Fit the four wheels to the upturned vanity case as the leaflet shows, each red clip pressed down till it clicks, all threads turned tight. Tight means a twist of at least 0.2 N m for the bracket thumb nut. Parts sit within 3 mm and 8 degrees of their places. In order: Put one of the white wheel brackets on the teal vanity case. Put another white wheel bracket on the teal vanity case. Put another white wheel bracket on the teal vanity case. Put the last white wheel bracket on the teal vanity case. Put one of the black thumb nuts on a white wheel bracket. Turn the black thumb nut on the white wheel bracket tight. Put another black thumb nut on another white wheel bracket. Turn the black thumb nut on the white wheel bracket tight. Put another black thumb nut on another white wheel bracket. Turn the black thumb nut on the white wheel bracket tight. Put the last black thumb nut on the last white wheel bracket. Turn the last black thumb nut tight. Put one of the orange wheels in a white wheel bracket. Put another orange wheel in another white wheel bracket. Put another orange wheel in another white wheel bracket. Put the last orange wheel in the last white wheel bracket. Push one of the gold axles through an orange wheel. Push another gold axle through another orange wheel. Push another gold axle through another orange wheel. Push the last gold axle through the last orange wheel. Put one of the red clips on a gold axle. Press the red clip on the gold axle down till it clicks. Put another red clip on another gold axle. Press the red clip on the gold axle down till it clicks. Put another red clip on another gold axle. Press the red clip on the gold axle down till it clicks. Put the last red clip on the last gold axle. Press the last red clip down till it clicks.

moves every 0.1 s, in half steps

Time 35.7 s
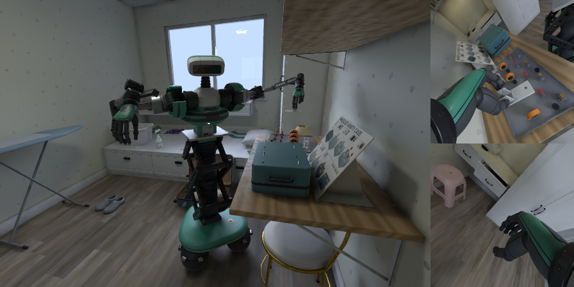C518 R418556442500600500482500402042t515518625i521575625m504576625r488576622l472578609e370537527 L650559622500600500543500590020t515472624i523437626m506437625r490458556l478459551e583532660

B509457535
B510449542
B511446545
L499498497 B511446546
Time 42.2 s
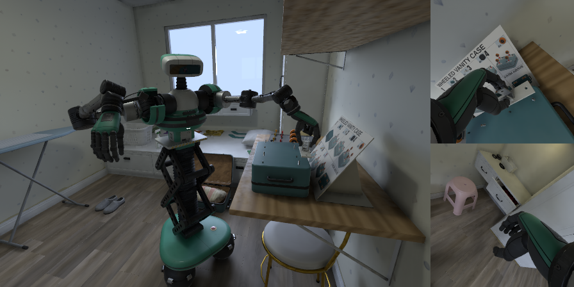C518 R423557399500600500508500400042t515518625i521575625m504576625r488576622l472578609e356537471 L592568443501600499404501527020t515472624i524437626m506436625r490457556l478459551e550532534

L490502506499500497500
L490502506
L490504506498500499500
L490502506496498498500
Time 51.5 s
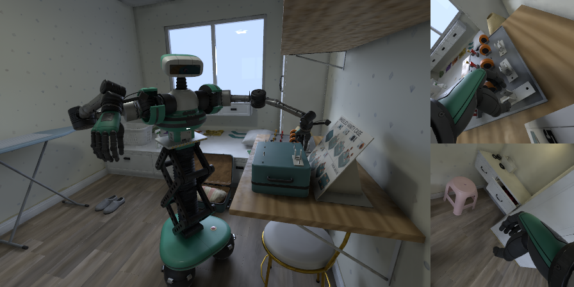C518 R423557399500600500508500400042t515518625i521575625m504576625r488576622l472578609e356537471 L634606535499600500474500404036t515478624i524428625m507428625r490460566l479461559e570534570

L500528500
hold
hold
L500498500
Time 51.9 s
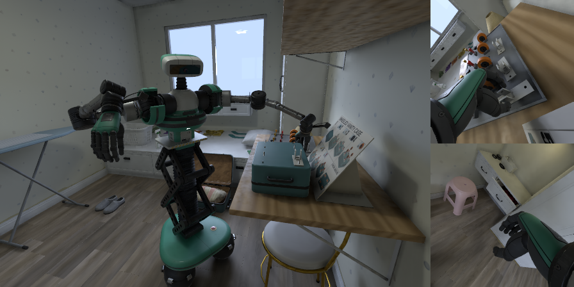C518 R423557399500600500508500400042t515518625i521575625m504576625r488576622l472578609e356537471 L634608535500600500474500404036t515478624i524428625m507428625r490460566l479461559e570536569

Lt500495500i500504500m500505500
L500500500
Lt500495500i500504500m500505500
Lt500496500i500504500m500505500
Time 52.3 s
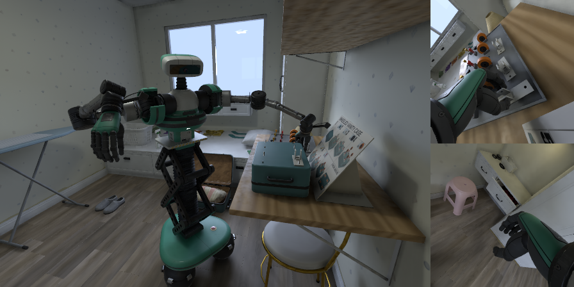C518 R423557399500600500508500400042t515518625i521575625m504576625r488576622l472578609e356537471 L634608535500600500474500404026t515473624i524433625m507433625r490460566l479461559e570536569

Lt500496500i500504500m500505500
Lt500501500i500504500m500501500
Lt500495499i500501500m500503499
Lt501483495i499506498m499507497r500500498l500499498
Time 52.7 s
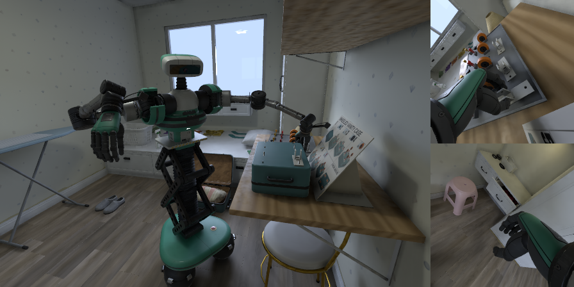C518 R423557399500600500508500400042t515518625i521575625m504576625r488576622l472578609e356537471 L634608535500600500474500404024t515474625i524435625m507435626r490460566l479461559e570536569

Lt503473491i498510497m499512495r500500497l501500497
Lt503472490i498513496m499514494r500500497l501500497
Lm499515494r500500497l501500497
Li499514496r500500497
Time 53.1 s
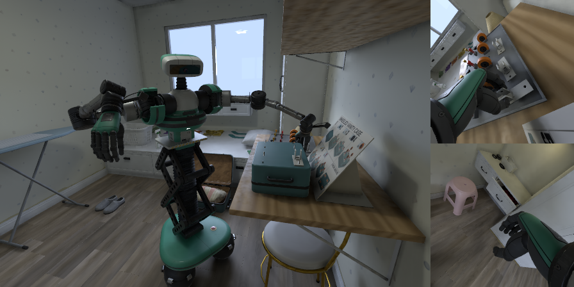C518 R423557399500600500508500400042t515518625i521575625m504576625r488576622l472578609e356537471 L634608535500600500474500404020t515471624i523435625m506436625r490460562l479461556e570536569

Lt503473490r500500497l500500498
Lm500514494r500500497l500500498
hold
L500488500r500499497l500499498
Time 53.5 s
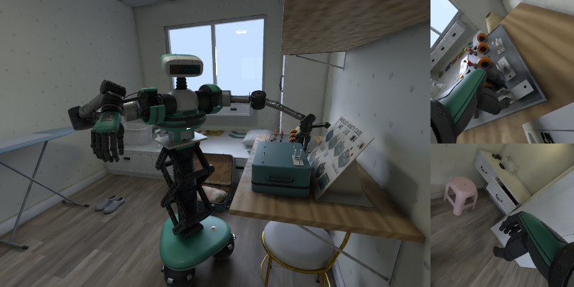C518 R423557399500600500508500400042t515518625i521575625m504576625r488576622l472578609e356537471 L634608535500600500474500404020t515471624i524436625m506436625r490460559l479461553e570536569

L500464500
L498442499500504500500
L497430496500514500500e505458523
L495430493500526500500r499499499l500499499
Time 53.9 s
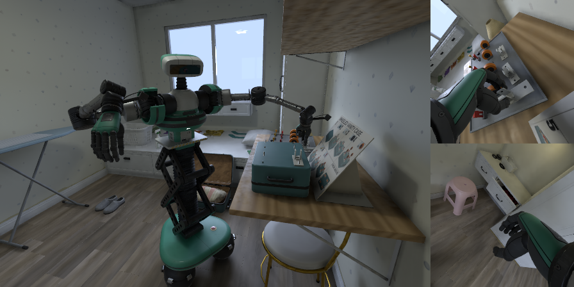C518 R423557399500600500508500400042t515518625i521575625m504576625r488576622l472578609e356537471 L634595534500600500467500406020t515471624i524436625m506436625r490459557l479460552e571530573

L492438489500534500500
L491446484500538500500
L488450480500538500500r500498499l500499500
L486452476500538500500
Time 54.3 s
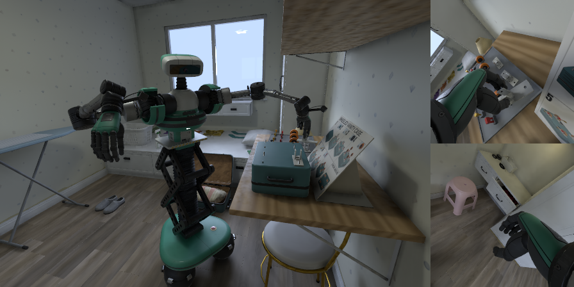C518 R423557399500600500508500400042t515518625i521575625m504576625r488576622l472578609e356537471 L631584531500600500442500419020t515471624i524436625m506436625r490457556l478458551e571523581

L483454473499538502500
L482456470499538502500e495476522
L479460468500538500500e496476516
L478464465500540500500
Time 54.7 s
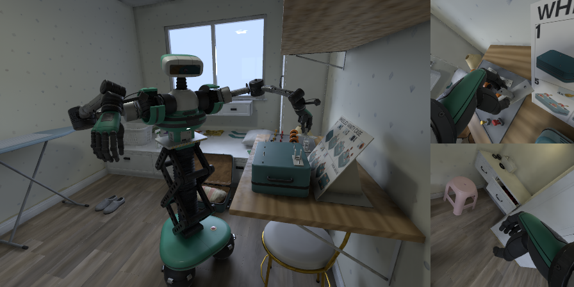C518 R423557399500600500508500400042t515518625i521575625m504576625r488576622l472578609e356537471 L627575524499600501421500439020t515471624i524436625m506436625r490457556l478458551e570519585

L477466462500538500500
L477468462498538499500
L475472462497538501500
L475474459499538502500
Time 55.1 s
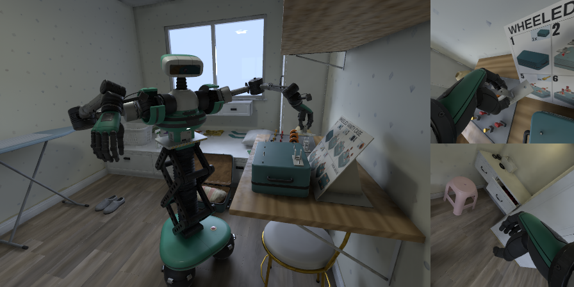C518 R423557399500600500508500400042t515518625i521575625m504576625r488576622l472578609e356537471 L623569516499600501408499461020t515471624i524436625m506436625r490457556l478458551e570516588

L474478456500538500500
L472480455500538500500
L472482455500538500500e496488498
L472486455498538499500e497488496
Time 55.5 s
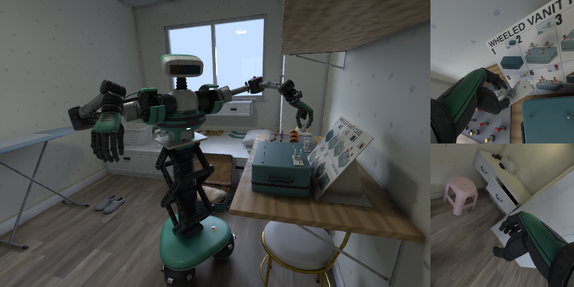C518 R423557399500600500508500400042t515518625i521575625m504576625r488576622l472578609e356537471 L616565505499600502400500493020t515471624i524436625m506436625r490457556l478458551e570515587

L472490455497538501500
L470494454499538502500
L470500454500538500500
L472508455500530500500
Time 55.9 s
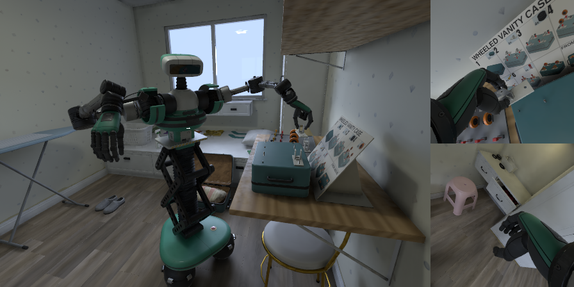C518 R423557399500600500508500400042t515518625i521575625m504576625r488576622l472578609e356537472 L610564495499600502402499521020t515471624i524436625m506436625r490457556l478458551e569514585

L475518462499520502500
L482518474497510501500
L492510489498504499500
hold
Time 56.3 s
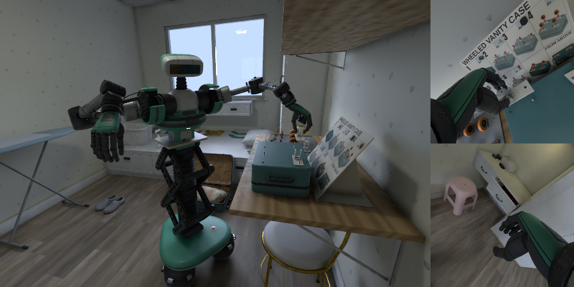C518 R423557399500600500508500400042t515518625i521575625m504576625r488576622l472578609e356537472 L607567490499600502404499528020t515471624i524436625m506436625r490457556l478458551e570515583

hold
hold
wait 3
L499500502
L495502504
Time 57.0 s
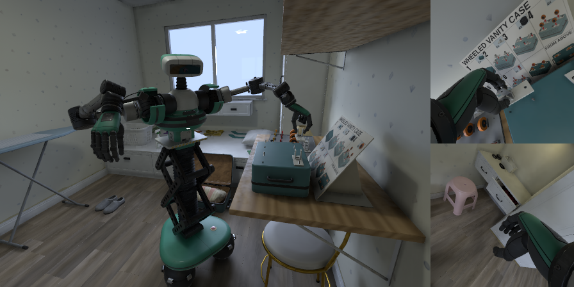C518 R423557399500600500508500400042t515518625i521575625m504576625r488576622l472578609e356537472 L607567491499600501404499528020t515471624i524436625m506436625r490457556l478458551e570515583

L490504506
L490504506499502497500
L490502506
L490502506
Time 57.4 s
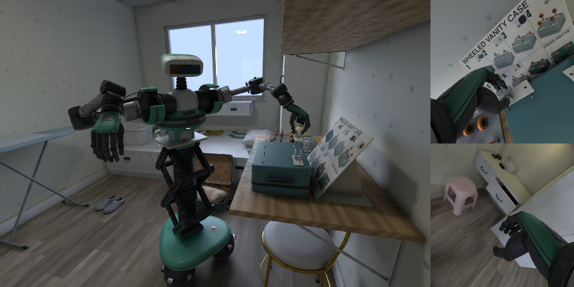C518 R423557399500600500508500400042t515518625i521575625m504576625r488576622l472578609e356537472 L605568492501600501404500528020t515471624i524436625m506436625r490457556l478458551e570516585

L491504504t502472490i498514495m500513495
L493504505501500498500
L493504505e499496506
L490504506498500499500e498492508
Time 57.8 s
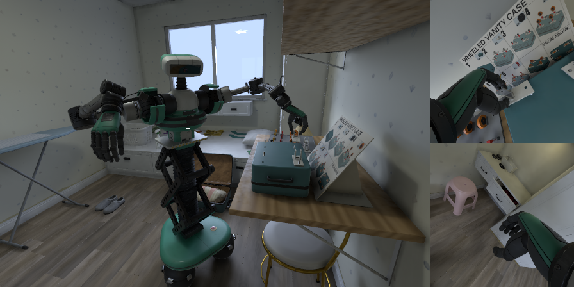C518 R423557399500600500508500400042t515518625i521575625m504576625r488576622l472578609e356537472 L603569493501600501404501529020t514471624i524436625m507436626r490457556l478458551e570516586

L491506504498500499500e499496506
L494508503e502506501
L495508502e502506501
L495510502e500500504
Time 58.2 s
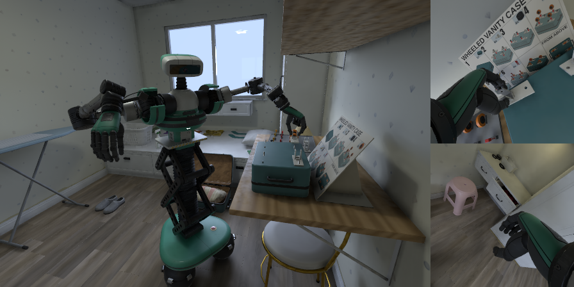C518 R423557399500600500508500400042t515518625i521575625m504576625r488576622l472578609e356537471 L601571493502600501404502529020t514471624i524436625m507436626r490457556l478458551e570516587

L496512503e500500500
L497510501t504472489m498514494e501504498
L500510500
L500512500
